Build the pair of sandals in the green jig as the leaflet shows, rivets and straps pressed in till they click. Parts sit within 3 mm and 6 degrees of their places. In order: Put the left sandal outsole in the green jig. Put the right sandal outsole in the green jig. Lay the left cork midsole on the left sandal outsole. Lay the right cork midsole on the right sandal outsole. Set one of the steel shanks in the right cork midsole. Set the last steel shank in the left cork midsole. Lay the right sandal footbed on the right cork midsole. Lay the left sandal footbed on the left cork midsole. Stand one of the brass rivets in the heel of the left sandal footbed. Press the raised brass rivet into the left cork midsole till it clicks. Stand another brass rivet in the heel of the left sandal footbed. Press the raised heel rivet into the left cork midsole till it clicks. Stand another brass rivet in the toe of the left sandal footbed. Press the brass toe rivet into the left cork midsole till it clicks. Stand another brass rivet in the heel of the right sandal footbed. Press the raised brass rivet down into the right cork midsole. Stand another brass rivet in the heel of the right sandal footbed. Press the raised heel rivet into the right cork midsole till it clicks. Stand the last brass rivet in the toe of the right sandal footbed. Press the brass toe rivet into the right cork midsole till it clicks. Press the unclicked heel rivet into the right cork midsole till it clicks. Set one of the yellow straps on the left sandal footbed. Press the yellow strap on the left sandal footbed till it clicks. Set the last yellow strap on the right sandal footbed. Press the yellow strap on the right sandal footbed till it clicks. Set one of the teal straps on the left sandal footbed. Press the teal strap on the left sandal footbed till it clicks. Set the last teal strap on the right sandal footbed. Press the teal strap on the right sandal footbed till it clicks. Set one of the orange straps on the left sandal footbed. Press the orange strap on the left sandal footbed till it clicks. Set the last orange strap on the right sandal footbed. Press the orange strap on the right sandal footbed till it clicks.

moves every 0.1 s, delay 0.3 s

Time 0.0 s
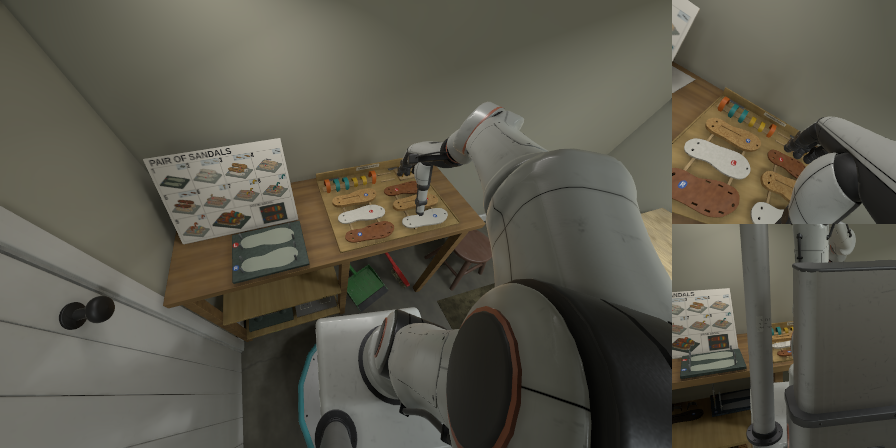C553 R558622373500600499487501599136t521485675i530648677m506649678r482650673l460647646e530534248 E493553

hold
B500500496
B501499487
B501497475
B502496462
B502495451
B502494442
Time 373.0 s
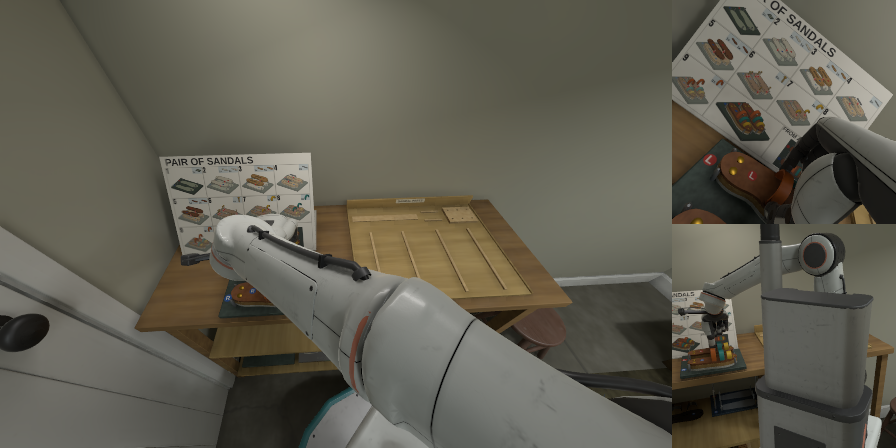C546 R459633343499600509492491599024t521534676i522599678m509561597r486557586l470557578e539536239 E543546

hold
Rm500501497l500501497
Rm500502498r500502498
Rt501510498i501491498m500501500r500501500l500500499
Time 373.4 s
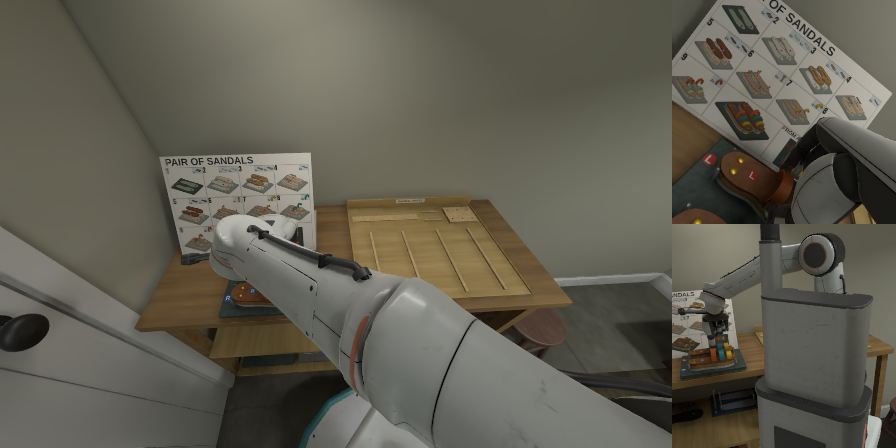C546 R459633342499600509493491599025t521534676i522599678m509561593r486558583l469558575e539536239 E543546

Rt500501500i500499500m500499501r500500501l500500501
Rt500499500i500501500r500499501
Rt500498500i500501500m500499501
Rt500498500i500502500
Rt500498500i500502500
Rt500498500i500502500
Rm500500503r500499503l501499502
Rt500498500i500502500m500500508l500500504
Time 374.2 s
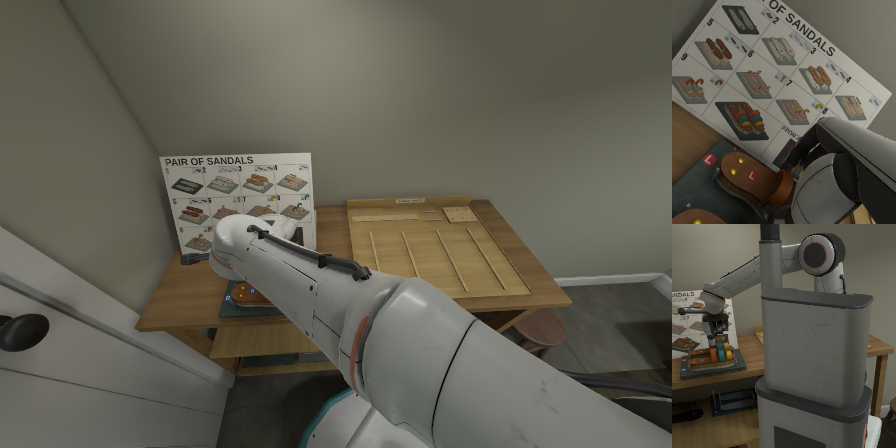C546 R459633342499600509493491599029t521531676i522601678m509561591r486559581l468559573e539536239 E543546

Rm500500509r500499508l501498507
R501497499m500500509l500499505
R501493499m499501506r500499505
R501488500m499501504r500500503l500500502
R501484500r500500503l501500502
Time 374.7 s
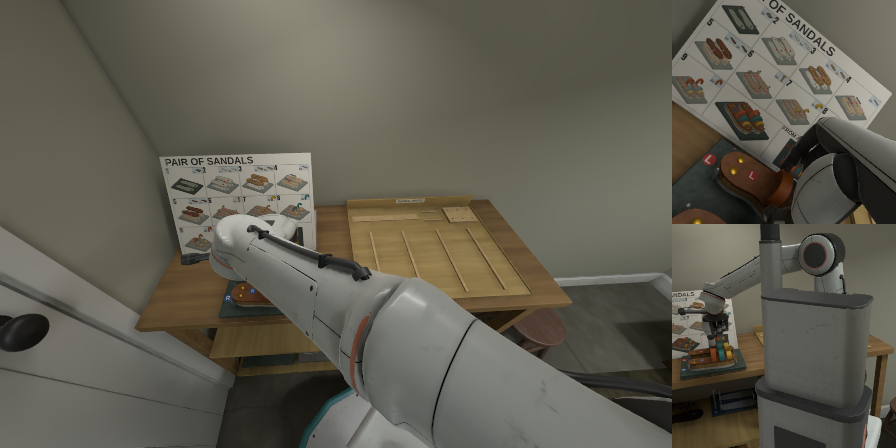C546 R459633342500600509493491599032t521529676i522604678m509561600r486557587l469557579e539536239 E543546

R501482500r500500503l501500502
R501481499m500500501r500500503l501500502
R501482499l500499501
R501485499l500499501
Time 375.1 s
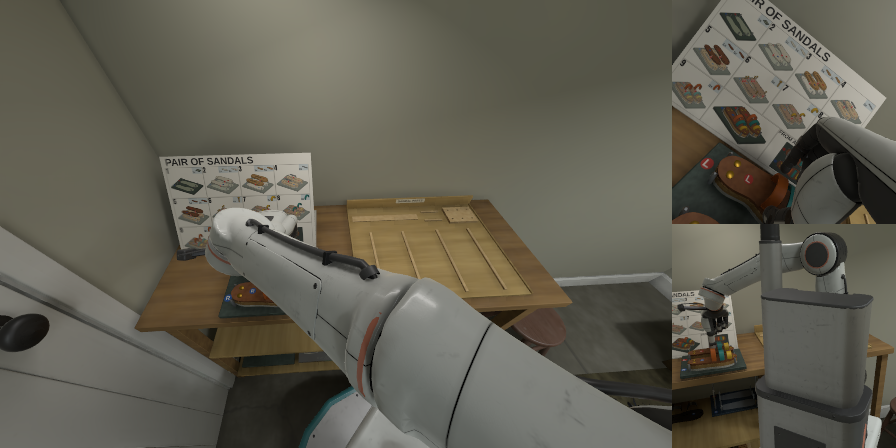C546 R459627342499600509493491599033t521529676i522605678m508562604r486557592l469557582e540535237 E543546

R501491500
R500495500l501499501
hold
hold
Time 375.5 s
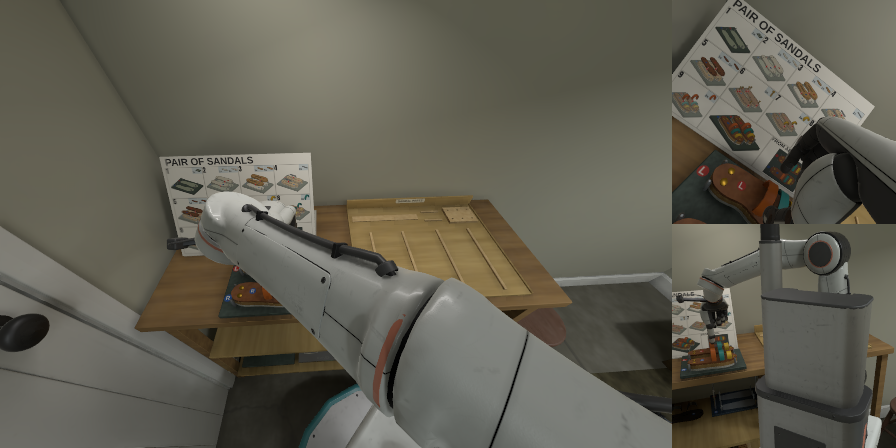C546 R459621342499600509493491599033t521529676i522605678m508562605r486557594l469556583e541535236 E543546

hold
R509498496503497500500t500493500i499506500
R517495492506494499500t500492500i499508500
R522493490509491498500
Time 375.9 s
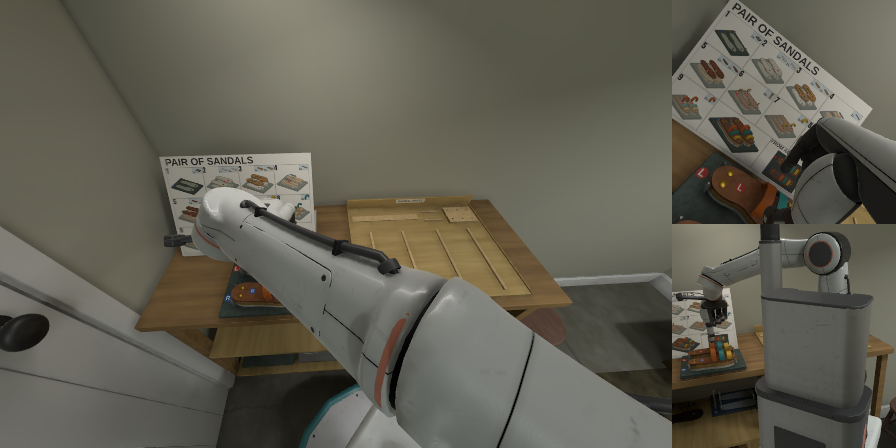C546 R459620342499600509493491599033t521529676i522605678m508562605r486557594l470555584e541535236 E543546

R522493489510488497500i500503500
R522494488511487496500
R521494489512487496500
R521495490512487496500
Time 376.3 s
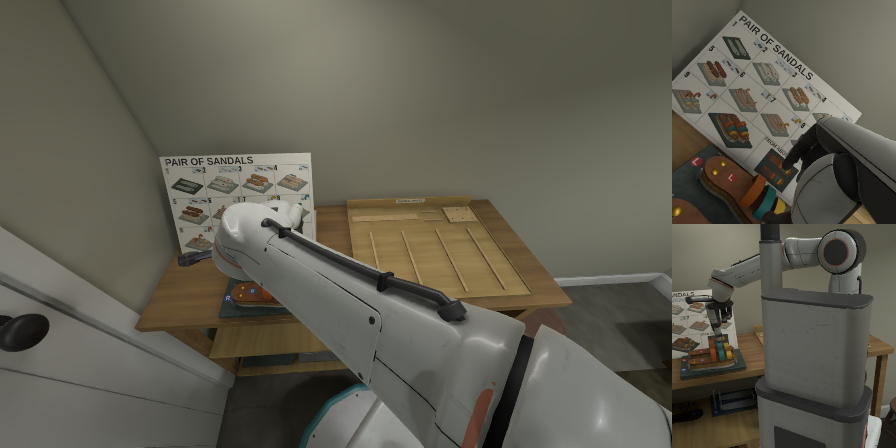C546 R466618340500598519482482597044t521521676i521612678m508562605r486557594l470555584e548534230 E543546

R521495490511487497500
R522495489511488497500
R523495489510489497500
R520496490508491497500
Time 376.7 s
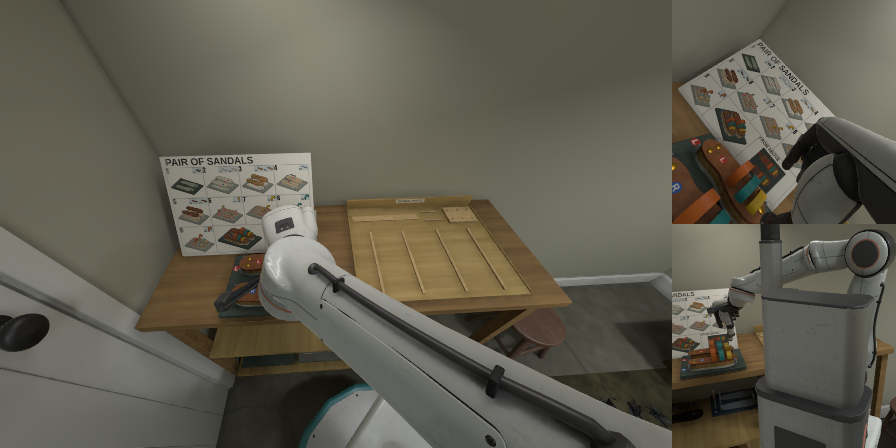C546 R475616336500593537461466586045t521521676i521612678m508562605r486557594l470555584e561534218 E543546

R517497492505494498500
R509498496502497499500
R503499499
hold
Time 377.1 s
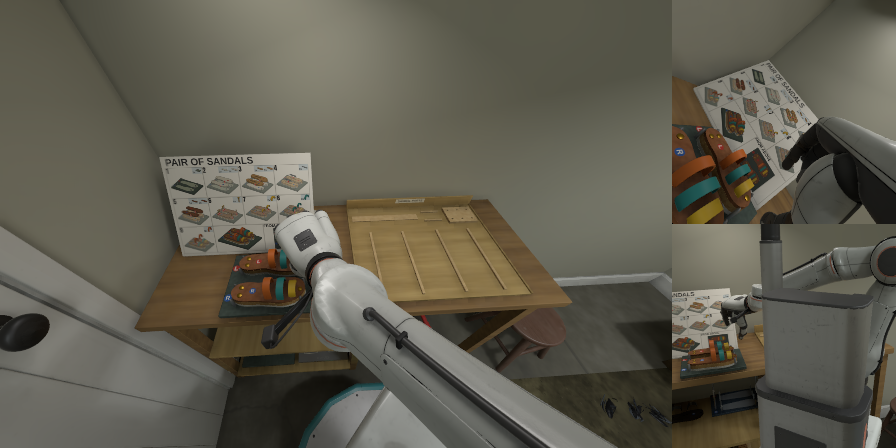C546 R484613332497587550446457572045t521521676i521612678m508562605r486557594l470555584e571539204 E543546

hold
hold
hold
hold
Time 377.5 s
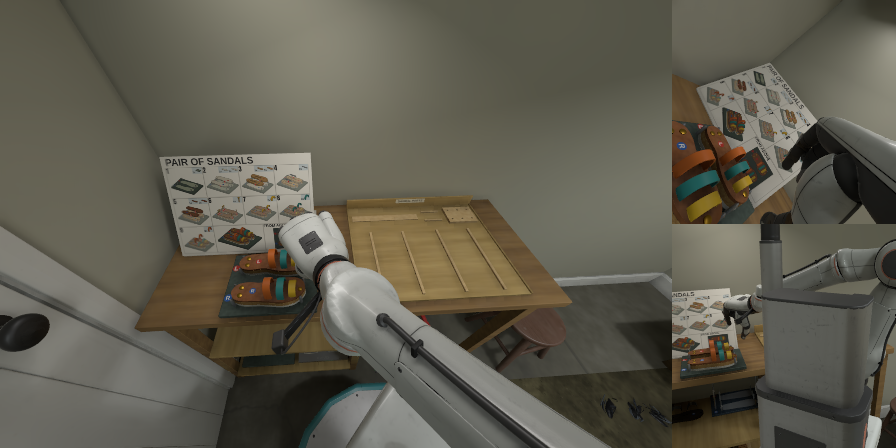C546 R484613332496587550445457572045t521521676i521612678m508562605r486557594l470555584e571539203 E543546

hold
hold
hold
hold
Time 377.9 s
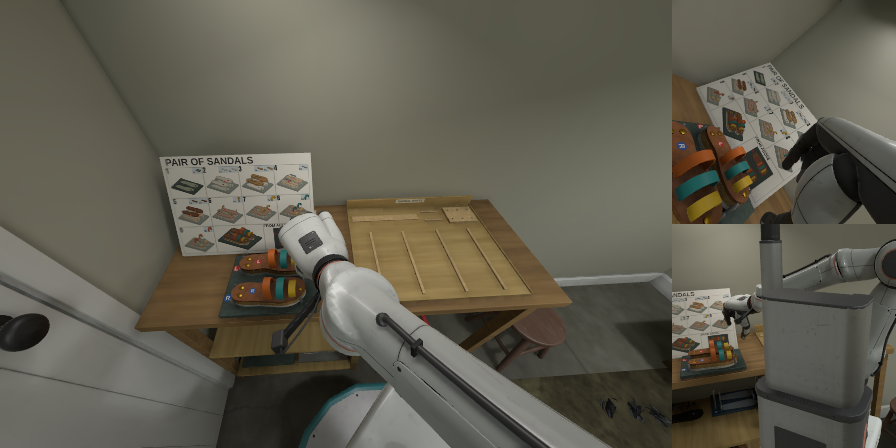C546 R484613332496587550445457572045t521521676i521612678m508562605r486557594l470555584e571539203 E543546

hold
hold
hold
hold
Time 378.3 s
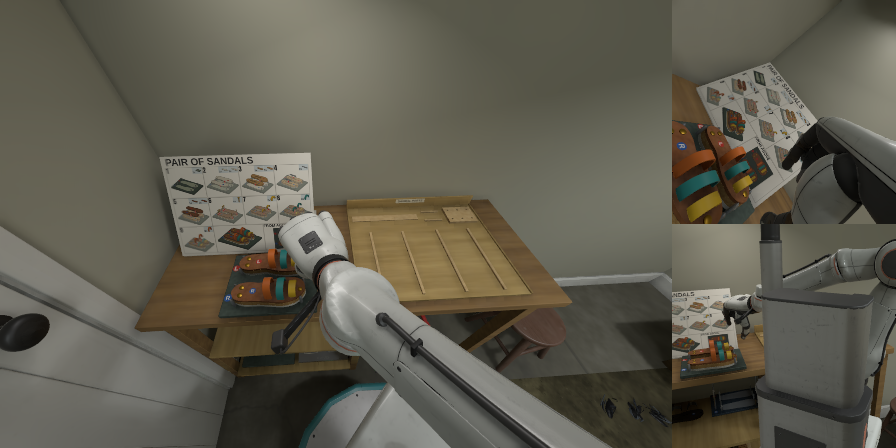C546 R484613332496587550445457572045t521521676i521612678m508562605r486557594l470555584e571539203 E543546

done
